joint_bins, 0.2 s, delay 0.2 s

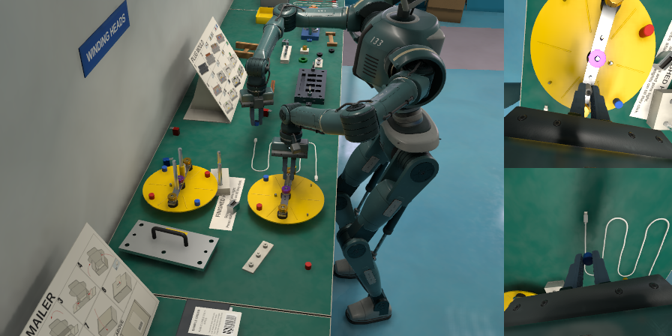R joints 89 18 -101 85 -90 78 -27, 481 -41 122, 0 0 -100, -100 -8 0, 17. L joints 94 48 -116 114 -104 77 -34, 407 237 89, 4 17 -98, 98 -22 0, 11. Torso joints 428. Base. Camera 649 1568 1135, -8 -79 -60, -100 9 0

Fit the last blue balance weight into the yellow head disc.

129 123 130 124 130 130 127 1 127 128 128 128 127 127 128 57 128 128 128 128
